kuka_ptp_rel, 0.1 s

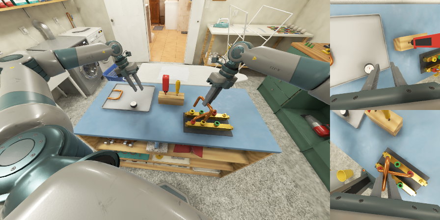R joints 94 14 -91 84 -72 85 20, 590 39 195, -20 17 -96, 74 -62 -26, 15. L joints 89 77 -90 100 -76 75 41, 554 473 153, 11 -31 -95, 32 -89 33, 38. Torso joints 778. Base. Head 28 49. Camera 124 40 620, 57 31 -76, 48 -88 0

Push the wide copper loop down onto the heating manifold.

R: PTP_REL {A1 0.66, A2 0.47, A3 -0.72, A4 1.61, A5 -2.11, A6 0.35, A7 -2.26}
R: GRIP(0.1)
L: PTP_REL {A1 -0.73, A2 0.34, A3 -0.09, A4 -2.50, A5 -1.63, A6 0.90, A7 -2.13}
